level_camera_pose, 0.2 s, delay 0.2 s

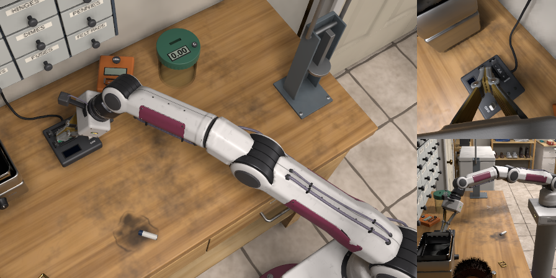R -285 1256 620, -61 79 0, -15 -11 98, 0. Camera 1319, 7 89 44, 100 -8 0
R429814405439579500485489598000

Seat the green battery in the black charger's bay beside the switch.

R429816405439579500485488598000
